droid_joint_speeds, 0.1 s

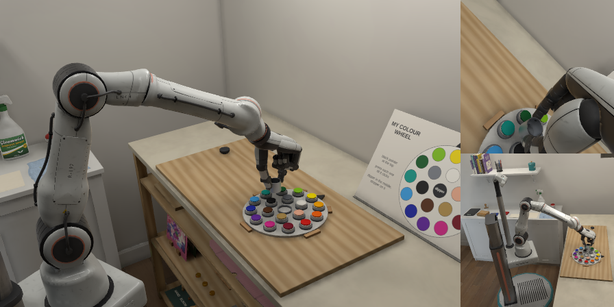R joints 29 11 106 15 34 -45, 628 -236 91, 1 0 -100, 99 -17 1, 17, tips 22 40 177, 21 92 178, 9 64 89, -14 61 80, -31 59 73. Torso joints 401. Base. Camera -442 -905 805, 71 55 -44, 58 -81 -7

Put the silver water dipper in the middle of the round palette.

[0.37, -0.02, 0.06, 0.31, 0.14, -0.63, 0.99, 0.000, 0.000, 0.000, 0.000, 0.000, 0.000, 0.000, 0.000, 0.000, 0.000, 0.000, 0.000, 0.000, 0.000, 0.000, 0.000, 0.000, 0.000, 0.00]
